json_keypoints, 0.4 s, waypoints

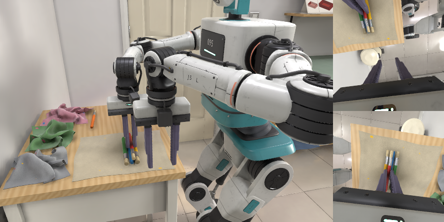R 437 77 832, 0 0 -100, 100 1 0, 12. L 370 275 891, 0 0 -100, -100 -1 0, 51. Base. Camera 470 790 1270, -19 -89 -41, -98 21 0
{"right": {"points": [437.1, 76.8, 952.0, 420.9, 76.6, 832.0, 452.6, 77.1, 831.9]}, "left": {"points": [370.3, 274.6, 1011.1, 334.9, 274.3, 891.1, 405.4, 274.9, 891.0]}, "base": [0.0, 0.0, 0.000]}

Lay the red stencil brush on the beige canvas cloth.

{"right": {"points": [437.1, 76.7, 952.1, 413.3, 76.6, 832.2, 460.1, 76.8, 832.1]}, "base": [-0.1, 0.0, 0.000]}
